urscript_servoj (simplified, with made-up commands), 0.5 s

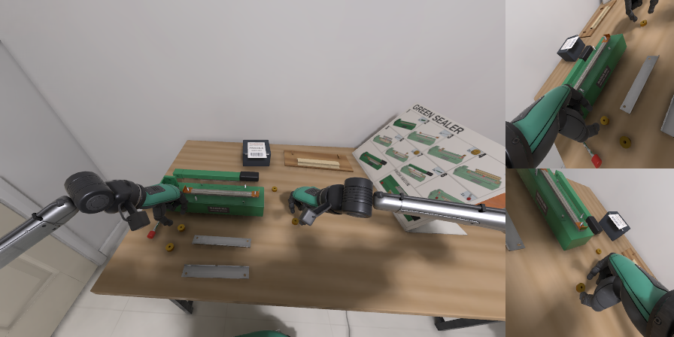R joints 78 81 -92 135 42 -50 53, 417 -213 41, 0 1 -100, 96 29 0, 17, tips 15 24 124, 15 68 125, 6 44 73, -10 40 66, -21 39 59. L joints 36 55 -37 122 59 -66 5, 457 144 62, 0 0 -100, -73 69 0, 15, tips 15 -25 124, 15 -68 125, 6 -43 74, -10 -40 66, -21 -39 59. Torso joints 230. Base. Head -10 33. Camera 149 -16 489, 74 -15 -66, -17 -98 2
right: servoj([1.3592, 1.4167, -1.6106, 2.3499, 0.7388, -0.8686, 0.9225])
right: rq_move(211)
right: set_thumb([0.015, 0.024, 0.124])
right: set_index([0.015, 0.068, 0.125])
right: set_middle([0.006, 0.044, 0.073])
right: set_ring([-0.010, 0.040, 0.066])
right: set_little([-0.021, 0.039, 0.059])
left: servoj([0.6369, 0.9673, -0.6502, 2.1335, 1.0309, -1.1435, 0.0921])
left: rq_move(214)
left: set_thumb([0.015, -0.025, 0.124])
left: set_index([0.015, -0.068, 0.125])
left: set_middle([0.006, -0.043, 0.074])
left: set_ring([-0.010, -0.040, 0.066])
left: set_little([-0.021, -0.039, 0.059])
set_torso([0.230])
set_base([0.000, 0.000, 0.0000])
set_head([-0.1742, 0.5769])

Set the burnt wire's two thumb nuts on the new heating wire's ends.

right: servoj([1.3534, 1.4127, -1.6131, 2.3451, 0.7290, -0.8656, 0.9283])
right: rq_move(213)
right: set_thumb([0.015, 0.025, 0.125])
right: set_index([0.015, 0.068, 0.126])
right: set_middle([0.007, 0.044, 0.073])
right: set_little([-0.021, 0.040, 0.059])
left: servoj([0.5878, 0.9620, -0.6738, 2.1332, 0.9636, -1.0986, 0.1190])
left: set_middle([0.007, -0.043, 0.073])
left: set_ring([-0.010, -0.040, 0.065])
